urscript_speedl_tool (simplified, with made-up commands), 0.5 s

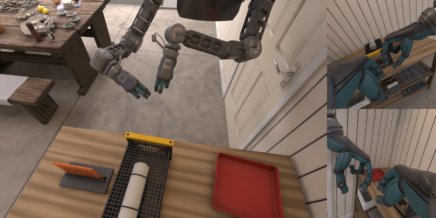R -84 523 487, 56 83 -1, 50 -34 -79, 14, tips 15 32 125, 23 61 125, 6 61 125, -10 40 67. L -24 522 533, -18 98 5, 15 -2 99, 35, tips 15 -22 125, 24 -71 125, 6 -72 125, -10 -41 66. Base. Camera 728, -1 79 61, 100 1 0

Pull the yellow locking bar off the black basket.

right: speedl(in_tool([0.000, 0.000, 0.000, 0.00, 0.00, 0.00]), a=5)
right: rq_move(220)
right: set_thumb([0.000, 0.000, 0.000])
right: set_index([0.000, 0.000, 0.000])
right: set_middle([0.000, 0.000, 0.000])
right: set_ring([0.000, 0.000, 0.000])
left: speedl(in_tool([0.000, 0.000, 0.000, 0.00, 0.00, 0.00]), a=5)
left: rq_move(163)
left: set_thumb([0.000, 0.000, 0.000])
left: set_index([0.000, 0.000, 0.000])
left: set_middle([0.000, 0.000, 0.000])
left: set_ring([0.000, 0.000, 0.000])
set_base([0.100, 0.002, 0.000])
